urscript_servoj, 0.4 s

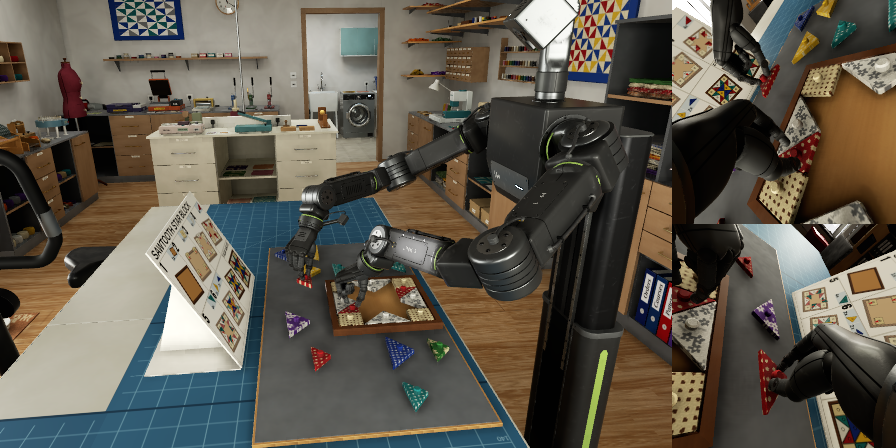R joints 55 25 -62 71 70 -54 -21, 608 -71 72, 1 0 -100, 57 82 0, 3, tips 13 28 105, 13 51 105, 5 37 56, -8 34 51, -18 34 46. L joints 58 36 -86 102 39 -49 39, 502 39 48, 1 -2 -100, -78 63 -2, 9, tips 13 -25 105, 12 -55 106, 6 -38 54, -8 -35 49, -18 -34 44. Torso joints 885. Base. Camera 636 1031 597, -9 -94 -33, -99 10 -2
servoj([0.9681, 0.4442, -1.0872, 1.2461, 1.2135, -0.9489, -0.3703]) # right
rq_move(245) # right
set_thumb([0.013, 0.028, 0.105]) # right
set_index([0.013, 0.051, 0.105]) # right
set_middle([0.005, 0.037, 0.056]) # right
set_ring([-0.008, 0.034, 0.051]) # right
set_little([-0.018, 0.034, 0.046]) # right
servoj([1.0155, 0.6290, -1.5010, 1.7871, 0.6727, -0.8504, 0.6875]) # left
rq_move(226) # left
set_thumb([0.013, -0.025, 0.105]) # left
set_index([0.012, -0.055, 0.106]) # left
set_middle([0.006, -0.038, 0.054]) # left
set_ring([-0.008, -0.035, 0.049]) # left
set_little([-0.018, -0.034, 0.044]) # left
set_torso([0.885])
set_base([0.000, 0.000, 0.0000])

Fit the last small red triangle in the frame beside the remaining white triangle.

servoj([0.9243, 0.5316, -1.0788, 1.4085, 1.3653, -1.0401, -0.6203]) # right
rq_move(255) # right
set_thumb([0.013, 0.035, 0.103]) # right
set_index([0.014, 0.044, 0.103]) # right
set_middle([0.005, 0.037, 0.057]) # right
set_ring([-0.008, 0.035, 0.051]) # right
servoj([1.1352, 0.7289, -1.5444, 1.7150, 1.0638, -0.7026, 0.2410]) # left
rq_move(177) # left
set_thumb([0.013, -0.014, 0.105]) # left
set_index([0.012, -0.065, 0.106]) # left
set_middle([0.006, -0.037, 0.062]) # left
set_ring([-0.008, -0.033, 0.053]) # left
set_little([-0.018, -0.033, 0.047]) # left
set_base([0.000, 0.000, 0.0001])
